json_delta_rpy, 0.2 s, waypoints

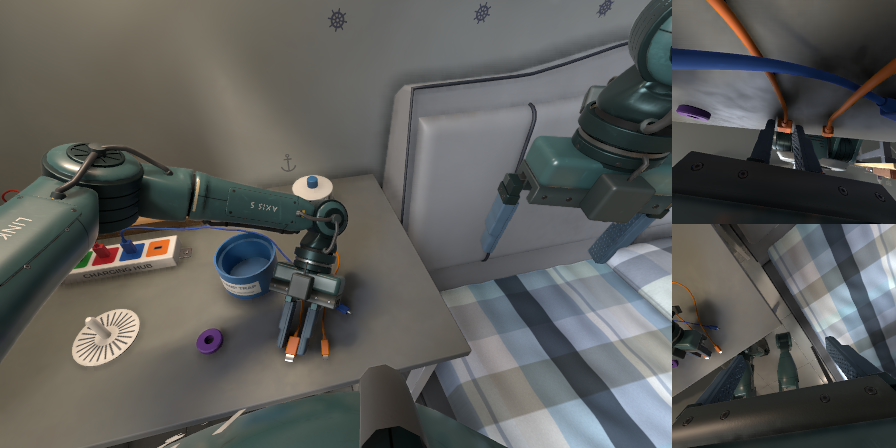R 369 -193 996, 0 0 -100, 0 -100 0, 110. L 315 109 775, -75 14 -65, -19 -98 0, 25. Base. Camera 111 11 1250, 71 10 -69, 14 -99 0

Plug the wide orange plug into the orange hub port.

{"right": {"position": {"x": 0.0, "y": 0.1, "z": 0.2}}, "left": {"position": {"x": -0.1, "y": -0.3, "z": 0.0}, "rotation": {"roll": -0.1, "pitch": 0.0, "yaw": 0.0}, "grip": 0.00}, "base": {"forward": 0.0, "left": 0.1, "turn_left": 0.0}}
